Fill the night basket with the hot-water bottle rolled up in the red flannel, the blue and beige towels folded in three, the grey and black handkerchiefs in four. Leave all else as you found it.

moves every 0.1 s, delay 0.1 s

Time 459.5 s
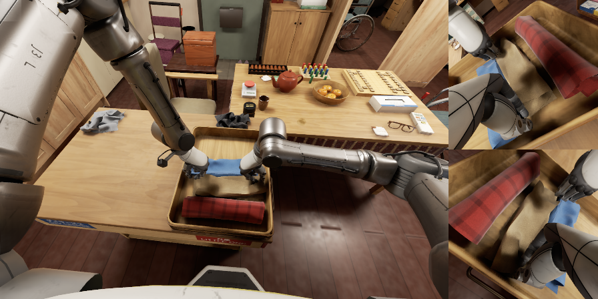C552 R531654336544590497410544506000t517539635i517562636m507547580r489543572e611593303 L469654339473596501404473502000t517460634i518439635m507453580r489457572e444513332

R501500499
hold
R500499499 L500499500
R499495499i500501500 L500495500
R499490499501499500500 L500490499500501501500
R498484499 L501485499
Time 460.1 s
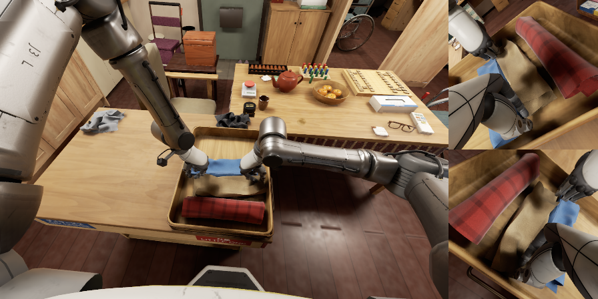C552 R531652336544590497410544505000t517539635i517563636m507547580r489543572e611592303 L469652339472596501404472503000t517460634i518439635m507453580r489457572e444511331

R497480499i500499500 L501481500500500500500
R496476501500501503500 L502477501500499497500
R495473502500501507500 L502474502500499495500
R495473503501501509500 L501474503500499493500
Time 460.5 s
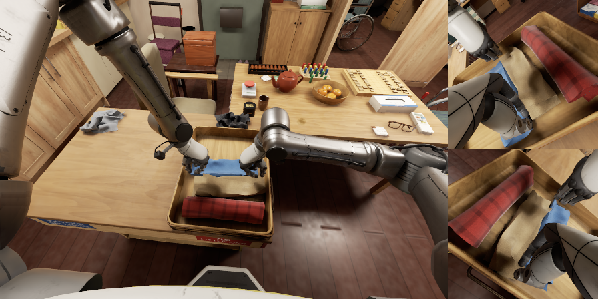C552 R530642337539592498408539506000t517539635i517562636m507547580r489543572e613588304 L470643340476597501403476502000t517460635i518439635m507453580r489457572e437504327

R496476503501502510500 L502476504500499492500
R498481502501502510500 L501482503499498493500
R499486502501501509500 L501487502499498494500
R499491502500501507500 L501491501500499495500
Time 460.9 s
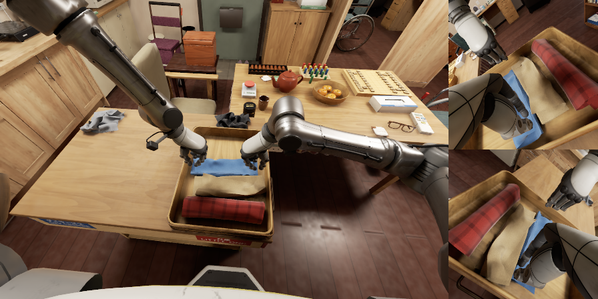C552 R528634338525597499404525508000t517539635i517562636m507547580r489543572e618586301 L471635342486599500401486500000t517460635i518439635m507453580r489457572e421503324

R499494501500501505500 L501493501500500496500
L500496500
hold
hold
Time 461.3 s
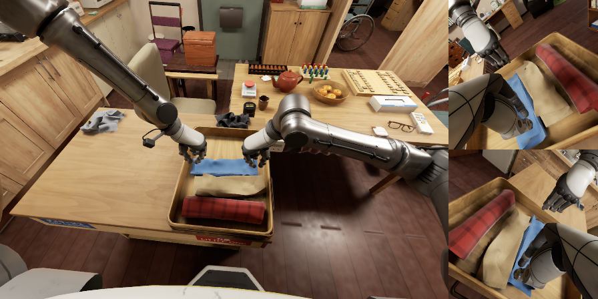C552 R528633339521598498403521509000t517539635i517562636m507547580r489543572e619587300 L472633342489599500401489500000t517460635i518439635m507453580r489457572e416503323

R500499499
hold
R500502498500499497500 L502502498500500501500
R501505498500499494500 L504505497501500503500
R501509498499499492500 L507509496501501504500
R502512498499499490500 L509512495500501505500
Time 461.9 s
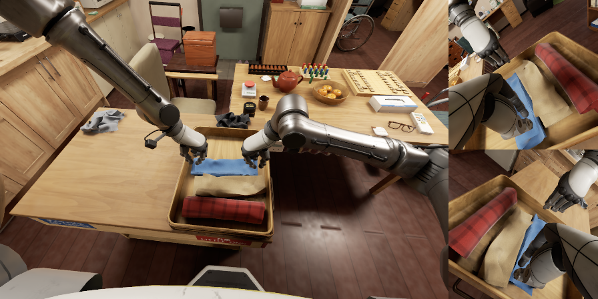C552 R528634338527596498404527508000t517539635i517562636m507547580r489543572e617586302 L473635342487599500401487500000t517460635i518439635m507453580r489457572e424503325

R503515498499499489500 L510515494500501506500
R503517498499499488500 L510518493500501506500
R503519498499499490500 L509519494501501505500
R503519498500499493500 L507520495501501504500
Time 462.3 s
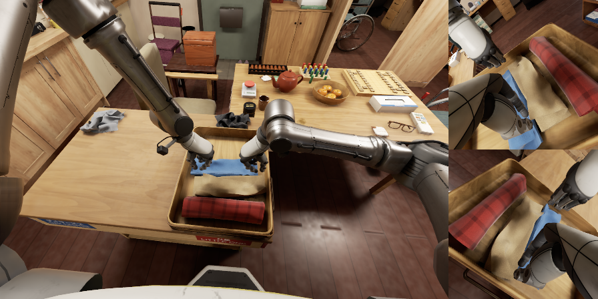C552 R530642338542591497410542506000t517539635i517562636m507547580r489543572e611587306 L477642339478598500402478501000t517460635i518439635m507453580r489457572e442505328

R504519498500499496500 L506520496
R504518498 L503519496
R503515499 L502516497
R502512499 L501513498
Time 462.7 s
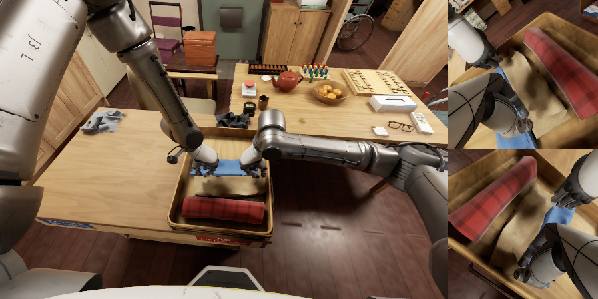C552 R532650338547588497412547505000t517539635i517562636m507547580r489543572e610591305 L479651338476597501403476502000t517460635i518439635m507453580r489457572e450511330

R502509498 L501510498e499513505
R501506498 L500507498
R500503499
hold
